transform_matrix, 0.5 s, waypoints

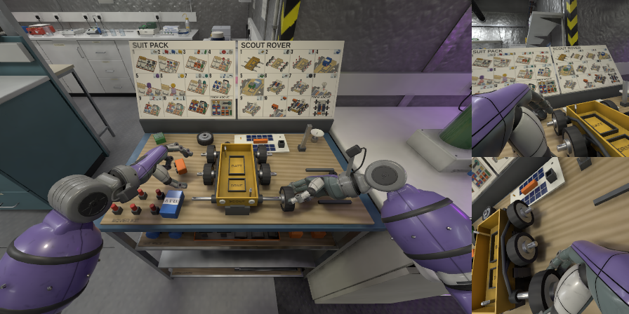R 430 -149 901, -29 90 -32, 72 -2 -69, 63, tips 15 7 124, 24 85 125, 6 86 125, -10 43 56. L 479 142 965, 31 -56 -76, -92 0 -38, 76, tips 15 -1 124, 23 -92 126, 6 -92 125, -10 -41 66. Base. Head 0 45. Camera 166 0 1322, 71 0 -70, 0 -100 0
right matrix: 0.628 0.721 -0.292 0.430 0.437 -0.016 0.900 -0.149 0.644 -0.693 -0.325 0.901; gripper: 0.063; thumb: 0.015 0.007 0.124; index: 0.024 0.085 0.125; middle: 0.006 0.086 0.125; ring: -0.010 0.043 0.056
left matrix: -0.216 -0.924 0.315 0.479 -0.825 0.001 -0.565 0.142 0.522 -0.382 -0.763 0.965; gripper: 0.076; thumb: 0.015 -0.001 0.124; index: 0.023 -0.092 0.126; middle: 0.006 -0.092 0.125; ring: -0.010 -0.041 0.066
base: 0.000 0.000 0.000
head: 0.001 0.781

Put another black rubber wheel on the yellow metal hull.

right matrix: 0.568 0.780 -0.262 0.429 0.436 -0.016 0.900 -0.140 0.697 -0.626 -0.349 0.903; gripper: 0.048; thumb: 0.015 0.017 0.124; index: 0.023 0.083 0.125; middle: 0.007 0.080 0.124
left matrix: -0.216 -0.924 0.315 0.480 -0.825 0.001 -0.565 0.142 0.522 -0.382 -0.763 0.965; middle: 0.006 -0.093 0.125; ring: -0.010 -0.041 0.065
